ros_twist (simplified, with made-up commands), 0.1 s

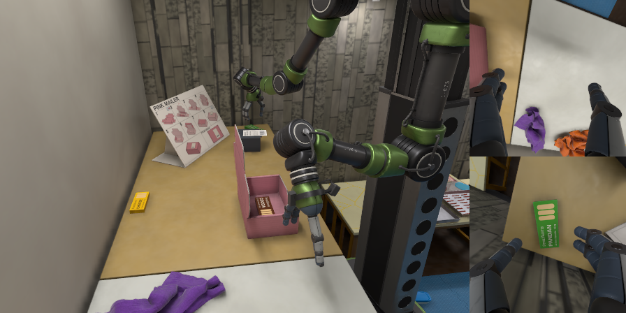R 190 -785 86, 0 0 -100, 95 32 0, 82, tips 0 -50 145, 12 49 146, -12 49 146. L 442 265 141, 0 0 -100, 0 100 0, 126, tips 0 75 146, 12 -74 146, -12 -74 147. Base. Camera 748 792 643, -24 -87 -43, -96 29 -4

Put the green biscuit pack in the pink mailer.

right_twist: {linear: {x: 0.001, y: -0.001, z: -0.070}, angular: {x: 0.00, y: 0.00, z: 0.00}}
right_gripper: {position: 0.082}
right_thumb: {thumb_x: 0.000, thumb_y: 0.000, thumb_z: 0.000}
right_index: {index_x: 0.000, index_y: 0.000, index_z: 0.000}
right_middle: {middle_x: 0.000, middle_y: 0.000, middle_z: 0.000}
left_twist: {linear: {x: 0.000, y: 0.000, z: 0.000}, angular: {x: 0.00, y: 0.00, z: 0.00}}
left_gripper: {position: 0.126}
left_thumb: {thumb_x: 0.000, thumb_y: 0.000, thumb_z: 0.000}
left_index: {index_x: 0.000, index_y: 0.000, index_z: 0.000}
left_middle: {middle_x: 0.000, middle_y: 0.000, middle_z: 0.000}
cmd_vel: {linear: {x: 0.000, y: 0.000}, angular: {z: 0.00}}
